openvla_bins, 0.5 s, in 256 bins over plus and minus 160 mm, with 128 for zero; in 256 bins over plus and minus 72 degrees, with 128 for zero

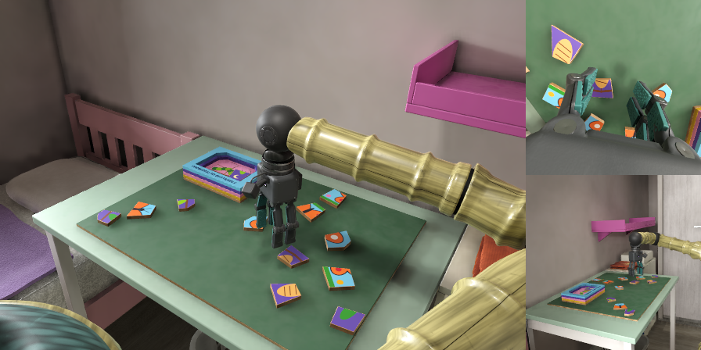R 26 114 881, -2 87 50, -44 -45 78, 62. Camera 619, 2 -87 -49

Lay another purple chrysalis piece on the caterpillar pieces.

148 180 70 127 144 137 142
